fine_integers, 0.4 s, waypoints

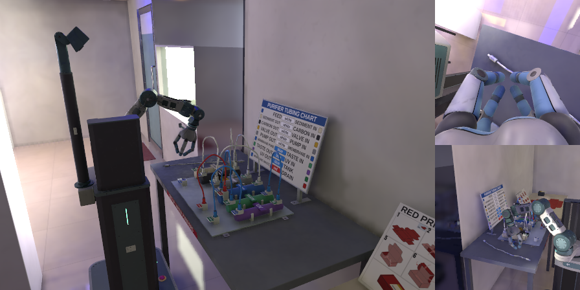R 144 -391 85, 16 37 -92, -39 -83 -40, 22, tips 0 -21 157, 20 0 158, 0 21 157, -21 0 158. Base. Camera -1597 119 728, 87 -37 -32, -40 -92 -2
14403,-39065,8538,-26690,5858,-1031,2233,0,-2068,15723,2044,0,15766,0,2065,15749,-2088,0,15756,0,0,0

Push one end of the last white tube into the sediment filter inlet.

14487,-38573,7011,-24852,-2535,-3845,2237,0,-2071,15720,2068,0,15775,0,2011,15801,-2164,0,15790,7,0,0
